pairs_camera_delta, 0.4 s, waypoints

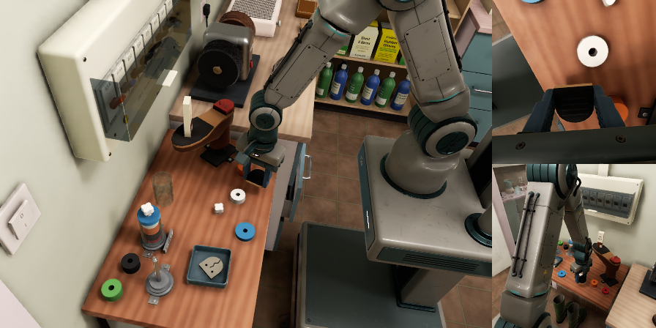R 27 37 982, -7 68 73, -89 -38 26, 44. Camera 790, 7 -68 -73

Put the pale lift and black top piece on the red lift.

position x=-31 y=-146 z=-64 rotation rx=-0.4 ry=+4.5 rz=+4.4 grip=-10
